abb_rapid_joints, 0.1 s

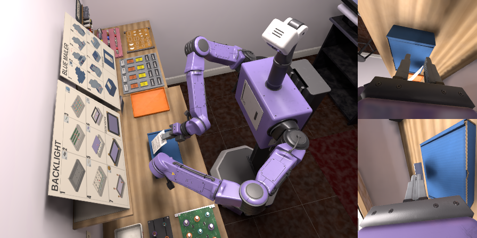R joints 124 2 58 103 -81 -94 48, 541 -2 178, 74 -27 -62, -64 1 -77, 0. L joints 99 40 80 82 -38 -85 -29, 579 127 151, -1 -42 -91, 100 -1 0, 35. Torso joints 725. Base. Camera 557 615 1184, -8 -57 -82, -97 23 -6
T_ROB_R: MoveAbsJ [124.4,2.0,58.4,103.0,-80.8,-94.2,48.3], vmax, fine, tool0;
T_ROB_R: g_MoveTo 0.3;
T_ROB_L: MoveAbsJ [99.3,40.0,79.8,81.7,-37.8,-84.8,-28.9], vmax, fine, tool0;
T_ROB_L: g_MoveTo 34.8;
Set_torso [725.1];
Set_base [0.0,0.0,0.0];

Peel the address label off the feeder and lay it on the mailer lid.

T_ROB_R: MoveAbsJ [124.0,0.7,58.8,101.7,-80.5,-94.0,48.4], vmax, fine, tool0;
T_ROB_R: g_MoveTo 0.0;
T_ROB_L: MoveAbsJ [99.4,39.8,79.8,81.6,-37.8,-84.8,-28.8], vmax, fine, tool0;
Set_base [-0.1,0.0,0.0];
